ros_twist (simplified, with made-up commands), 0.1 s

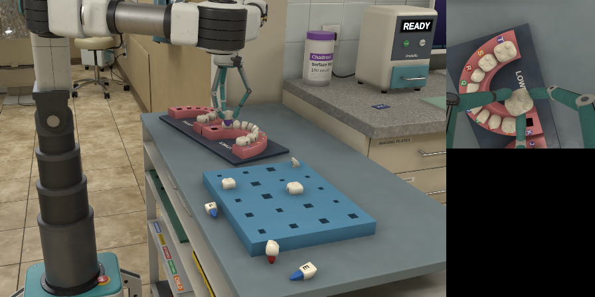R 487 -86 115, 0 -1 -100, -85 52 0, 29, tips 0 -20 199, 17 10 199, -20 12 199. Base. Camera 66 -1328 527, 29 88 -37, 95 -31 2

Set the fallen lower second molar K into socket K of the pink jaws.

twist: {linear: {x: -0.030, y: 0.183, z: -0.038}, angular: {x: 0.03, y: -0.06, z: -0.85}}
gripper: {position: 0.015}
thumb: {thumb_x: 0.000, thumb_y: 0.000, thumb_z: 0.000}
index: {index_x: 0.000, index_y: 0.000, index_z: 0.000}
middle: {middle_x: 0.000, middle_y: 0.000, middle_z: 0.000}
cmd_vel: {linear: {x: 0.000, y: 0.000}, angular: {z: 0.00}}
